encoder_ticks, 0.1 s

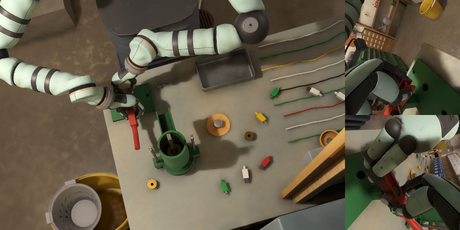R joints 34 58 -44 121 81 -60 -22, 417 -143 66, 34 -1 -94, 2 100 0, 16, tips 14 25 105, 21 54 105, 6 53 105. L joints 77 19 -87 109 51 -62 39, 341 -141 68, 34 -1 -94, 3 100 -1, 13, tips 13 -28 103, 20 -53 106, 6 -54 106. Torso joints 245. Base. Camera 879 -21 1303, -33 0 -94, 26 96 -9
2440,2712,1552,3428,2967,1365,1797,16,14,25,105,21,54,105,6,53,105,2930,2263,1058,3288,2630,1346,2494,13,13,-28,103,20,-53,106,6,-54,106,245,0,0,2048

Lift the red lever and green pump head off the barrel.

2442,2712,1550,3427,2966,1361,1801,18,14,24,105,21,56,105,5,55,105,2930,2261,1058,3286,2633,1343,2496,14,14,-27,103,20,-55,106,6,-55,106,245,0,0,2048
